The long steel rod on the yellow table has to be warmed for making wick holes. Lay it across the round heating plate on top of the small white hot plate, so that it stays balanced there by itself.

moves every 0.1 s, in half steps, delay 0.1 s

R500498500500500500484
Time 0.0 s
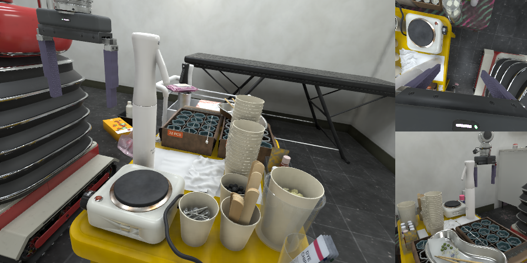C524 R436542366500600500402500520128

R499500513
R497504531498498499467
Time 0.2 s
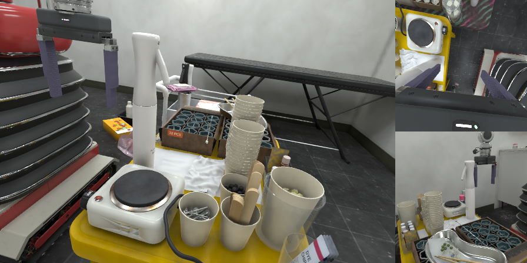C524 R436542368500600500402500520123

R504508554498498496500
R514510572494498494461
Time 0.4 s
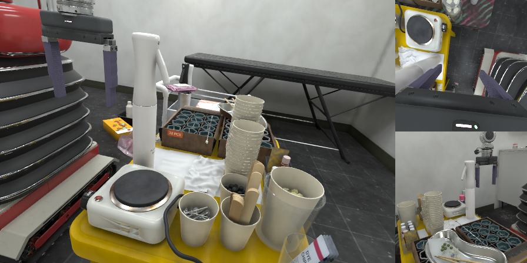C524 R436543372501600499402501519109

R533514584494496494500
R552518587494496494462
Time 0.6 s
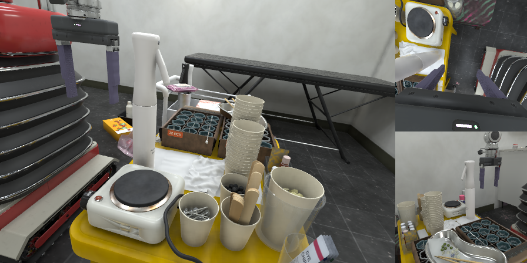C524 R439544380503600496402503518091

R574520574494498494500
R589520558494498491464
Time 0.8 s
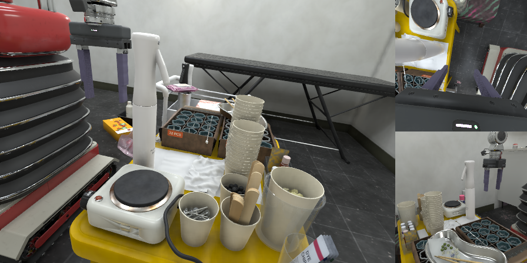C524 R448547390505600494402506517069

R601518539495498492500
R606518523495498492466
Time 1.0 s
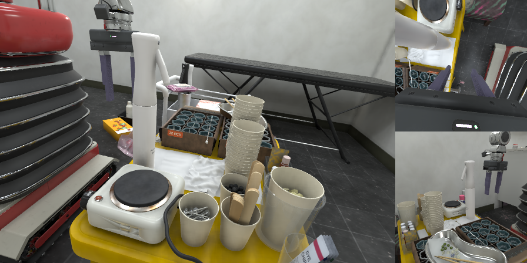C524 R456549393507599492402509516055

R610516512495498492500
R612516506495498492500
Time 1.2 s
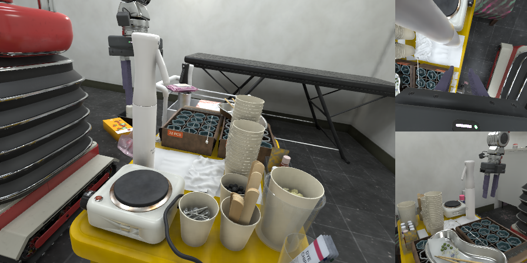C524 R469551394510599490402512515033

R610516500497498493500
R611516496495498492500
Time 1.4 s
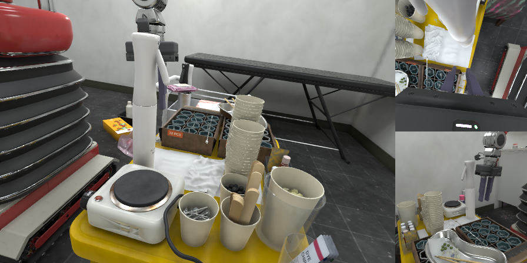C524 R478552395511599489402513515030

R610516493495498492500
R612518494495500492500
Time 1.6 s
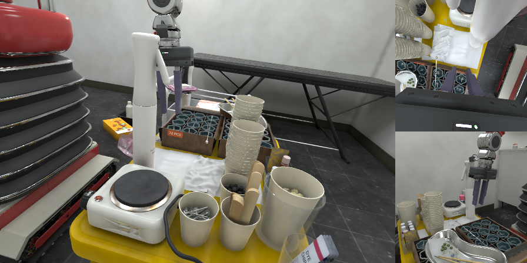C524 R492555394514598487402515514030

R600520494495500492500
R584522493495498492500
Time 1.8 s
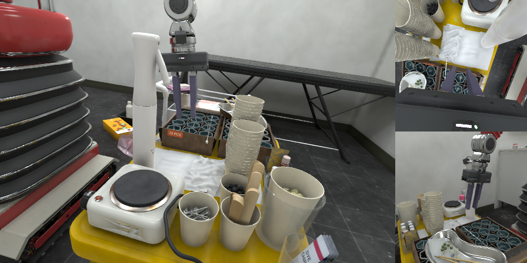C524 R500556393515598486402517514030

R561520493494498494500
R539518494
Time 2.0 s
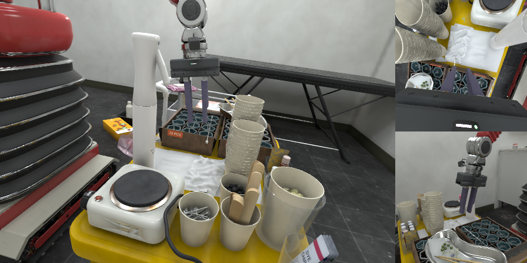C524 R507559393517597485403519513030

R521510497498500496500
R508504498
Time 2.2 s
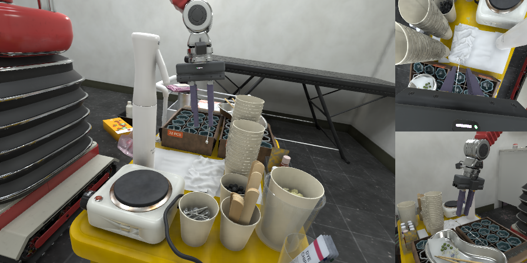C524 R509560393518597484403520513030

hold
hold
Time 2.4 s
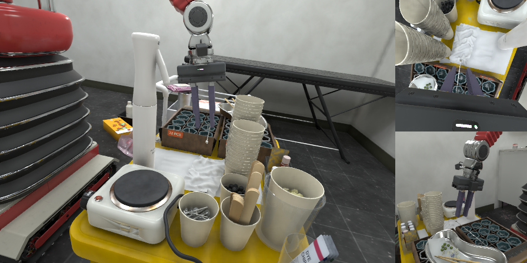C524 R509560393519597484403521513030

hold
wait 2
R500496500
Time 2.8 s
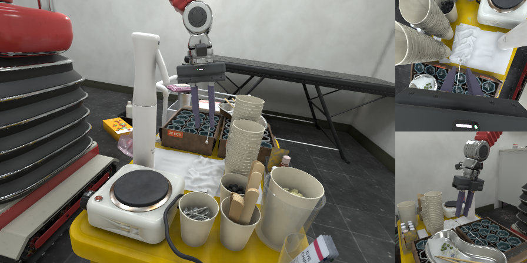C524 R509560393519597484403521513030

hold
R500496500
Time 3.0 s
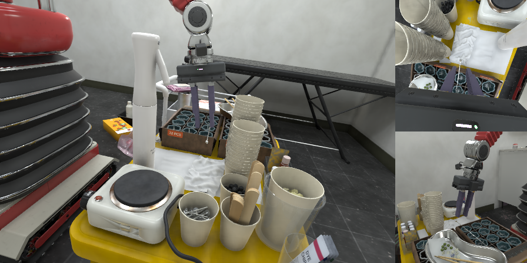C524 R509560393519597484403521513030

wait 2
R501500498
R505514496
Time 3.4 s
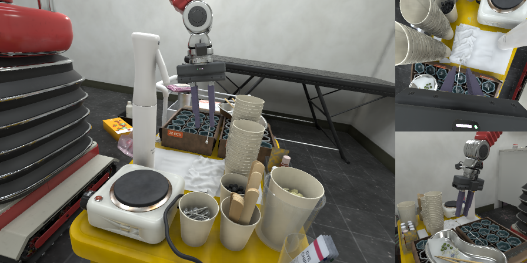C524 R510560392519597484403521513030

R510530495
R511542493
